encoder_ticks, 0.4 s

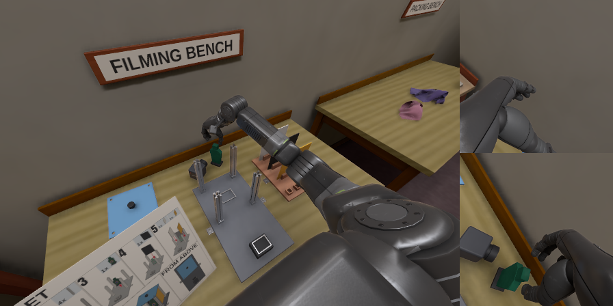R joints 43 33 -28 78 45 -70 -11, 597 -288 168, 4 -10 -99, 90 43 -1, 48, tips 15 15 124, 24 78 125, 6 79 125, -10 40 66, -22 39 59. L joints 23 48 29 120 64 -83 83, 455 386 495, 59 -73 -34, -74 -66 12, 96, tips 15 12 123, 21 -106 124, 4 -106 125, -13 -107 122, -28 -104 102. Torso joints 381. Base. Head -31 46. Camera 61 -41 695, 59 -36 -72, -52 -85 0
2541,2428,1734,2937,2565,1256,1921,48,15,15,124,24,78,125,6,79,125,-10,40,66,-22,39,59,2312,2597,2374,3411,2779,1107,2998,96,15,12,123,21,-106,124,4,-106,125,-13,-107,122,-28,-104,102,381,0,0,2048,1692,2572

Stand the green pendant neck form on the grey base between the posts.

2545,2433,1720,2908,2604,1292,1801,48,15,15,124,23,79,125,6,79,125,-10,41,65,-22,39,59,2312,2597,2374,3411,2779,1107,2998,96,15,12,123,21,-106,124,4,-106,125,-13,-107,122,-28,-104,102,381,0,0,2048,1692,2572
